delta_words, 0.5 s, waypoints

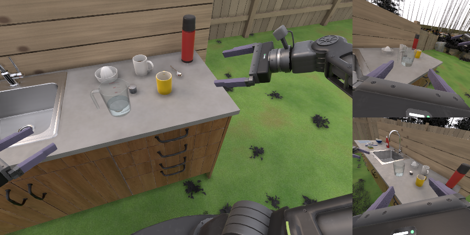R 154 335 512, -78 44 44, 31 -34 89, 110. L -421 458 313, 50 18 85, 86 -1 -51, 110. Camera 631, 0 75 66, 100 0 0

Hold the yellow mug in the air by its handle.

R left 96 down 12 away 103 cw 10 tipright 3 L left 1
